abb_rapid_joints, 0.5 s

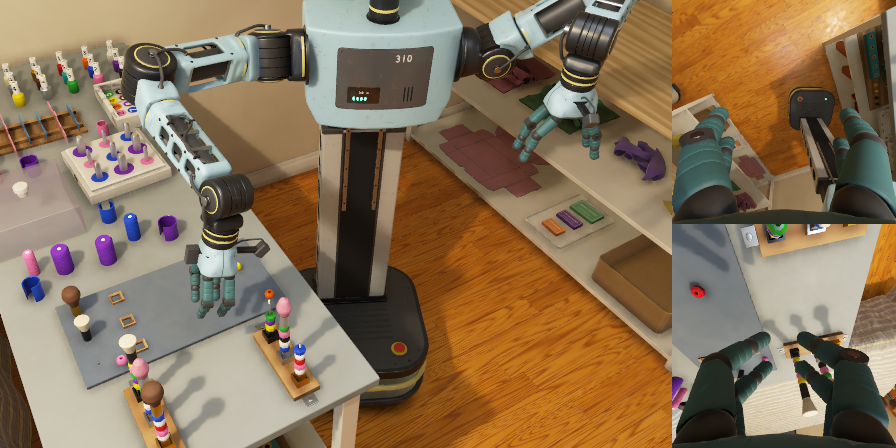R joints 113 57 -122 95 85 -75 22, 536 -360 158, 18 -21 -96, 95 28 11, 27, tips 19 -22 131, 19 21 131, -19 21 131, -19 -21 131. L joints -9 130 30 112 -47 90 -54, 385 277 361, 0 0 -100, 0 -100 0, 112, tips 19 66 131, 19 -66 131, -19 -66 131, -19 66 131. Torso joints 697. Base. Camera 1333 -246 1076, -73 10 -68, 10 99 4
T_ROB_R: MoveAbsJ [112.8,57.2,-122.0,95.2,84.9,-75.1,21.6], vmax, fine, tool0;
T_ROB_R: g_MoveTo 26.6;
T_ROB_R: Set_thumb [18.7,-21.5,131.1];
T_ROB_R: Set_index [18.6,21.3,131.1];
T_ROB_R: Set_middle [-18.6,21.1,131.0];
T_ROB_R: Set_ring [-18.6,-21.4,131.2];
T_ROB_L: MoveAbsJ [-9.0,129.8,30.1,111.8,-47.3,89.6,-54.3], vmax, fine, tool0;
T_ROB_L: g_MoveTo 111.7;
T_ROB_L: Set_thumb [18.6,66.1,131.0];
T_ROB_L: Set_index [18.6,-66.1,131.0];
T_ROB_L: Set_middle [-18.6,-66.1,131.0];
T_ROB_L: Set_ring [-18.6,66.1,131.0];
Set_torso [696.7];
Set_base [0.0,0.0,0.0];

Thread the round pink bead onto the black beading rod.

T_ROB_R: MoveAbsJ [107.5,70.3,-124.1,98.2,67.9,-63.1,-1.3], vmax, fine, tool0;
T_ROB_R: g_MoveTo 27.1;
T_ROB_R: Set_thumb [18.7,-21.7,131.2];
T_ROB_R: Set_index [18.6,21.2,131.2];
T_ROB_R: Set_middle [-18.6,21.5,131.1];
T_ROB_R: Set_ring [-18.6,-22.0,130.8];
T_ROB_L: MoveAbsJ [-9.1,129.8,30.1,111.9,-47.4,89.4,-54.2], vmax, fine, tool0;
Set_torso [697.6];
Set_base [0.0,-0.1,0.0];
